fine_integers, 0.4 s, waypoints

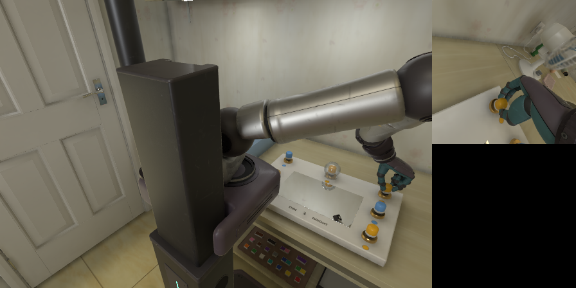R 496 -319 71, 0 1 -100, 56 -83 -1, 16, tips 8 31 123, 24 61 125, 6 62 124, -10 43 56, -22 41 51. Base. Camera -315 -300 606, 64 59 -49, 65 -75 -5
49562,-31870,7094,-29985,-9189,2,1582,810,3101,12326,2433,6132,12482,624,6236,12433,-995,4302,5557,-2177,4138,5101,0,0,0

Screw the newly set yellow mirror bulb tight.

49571,-31850,7138,-31287,-2708,-13,30,2560,5293,11571,2140,5114,12113,589,5548,12163,-1011,4287,5549,-2125,4094,5145,-18,-9,-9
